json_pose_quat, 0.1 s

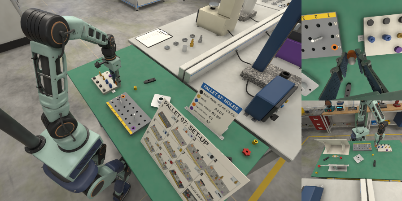R 445 42 969, 1 0 -100, 25 97 1, 24. Base. Camera -94 -503 1655, 56 31 -77, 47 -88 -2
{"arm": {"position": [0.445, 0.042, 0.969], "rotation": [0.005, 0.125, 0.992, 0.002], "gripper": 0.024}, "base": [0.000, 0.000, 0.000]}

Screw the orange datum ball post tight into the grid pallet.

{"arm": {"position": [0.426, 0.011, 0.957], "rotation": [0.001, 0.030, 1.000, 0.001], "gripper": 0.000}}
